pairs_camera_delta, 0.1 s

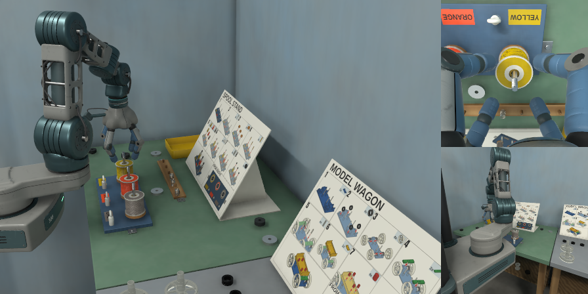R -315 17 1578, 1 92 40, 46 -36 81, 69, tips 0 -44 157, 44 0 157, 0 44 158, -44 0 157. Base. Camera 1544, 0 -92 -39

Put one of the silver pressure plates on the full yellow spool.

position x=+0 y=-26 z=-11 rotation rx=-0.3 ry=+0.0 rz=+0.1 thumb thumb_x=+0 thumb_y=-1 thumb_z=+0 index index_x=+1 index_y=+0 index_z=+0 ring ring_x=-1 ring_y=+0 ring_z=+0
